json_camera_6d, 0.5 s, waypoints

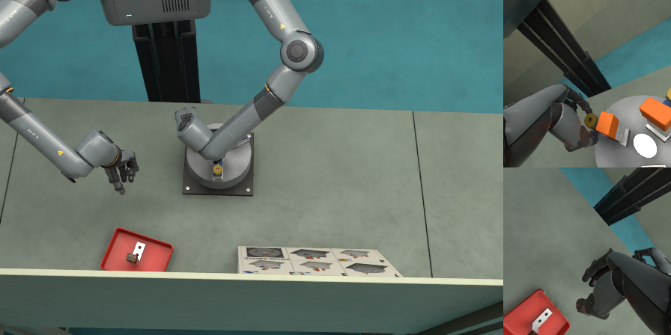R -349 43 1526, 12 80 59, 12 -60 79, 33, tips 16 22 123, 26 72 125, 6 72 124, -13 41 66. L -174 -108 1664, -4 39 92, 32 88 -36, 18, tips 17 -22 123, 26 -70 125, 6 -44 74, -13 -40 66. Camera 1641, 5 -39 -92
{"right": {"position": [-0.349, 0.043, 1.526], "rotation": [-0.985, 0.023, 0.168, 0.120, -0.604, 0.788], "gripper": 0.033, "thumb": [0.016, 0.022, 0.123], "index": [0.026, 0.072, 0.125], "middle": [0.006, 0.072, 0.124], "ring": [-0.013, 0.041, 0.066]}, "left": {"position": [-0.174, -0.108, 1.664], "rotation": [0.948, -0.278, 0.158, 0.317, 0.877, -0.360], "gripper": 0.018, "thumb": [0.017, -0.022, 0.123], "index": [0.026, -0.070, 0.125], "middle": [0.006, -0.044, 0.074], "ring": [-0.013, -0.040, 0.066]}}

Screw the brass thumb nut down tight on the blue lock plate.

{"right": {"position": [-0.348, 0.043, 1.526], "rotation": [-0.986, 0.023, 0.168, 0.120, -0.604, 0.788], "gripper": 0.033, "thumb": [0.016, 0.022, 0.123], "index": [0.025, 0.072, 0.124], "middle": [0.006, 0.072, 0.124], "ring": [-0.013, 0.041, 0.066]}, "left": {"position": [-0.173, -0.109, 1.664], "rotation": [0.953, -0.263, 0.153, 0.302, 0.882, -0.362], "gripper": 0.009, "thumb": [0.017, -0.029, 0.123], "index": [0.026, -0.065, 0.125], "middle": [0.006, -0.044, 0.074], "ring": [-0.013, -0.040, 0.067]}}
